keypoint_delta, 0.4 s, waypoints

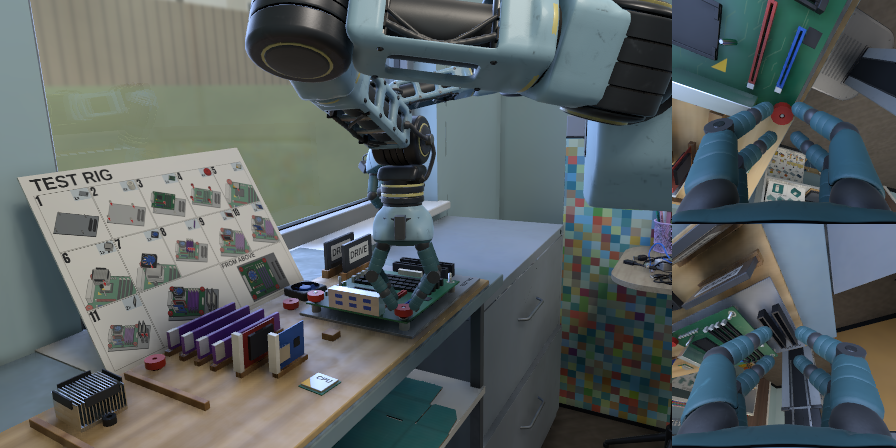R 116 210 1047, 20 93 -32, 84 0 54, 23, tips 19 -20 131, 19 19 131, -19 19 131, -19 -19 131. L 84 276 736, -1 100 -8, 98 0 -21, 18, tips 19 16 131, 19 -19 132, -19 -15 131, -19 15 131. Base. Camera 342, -1 22 98, 100 5 0

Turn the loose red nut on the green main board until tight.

R498499495497500499504500504t500500500i500500500m500500500r500500500 L506500497503500544537501474t500500500i500504499m500500500r500500500 B500501501
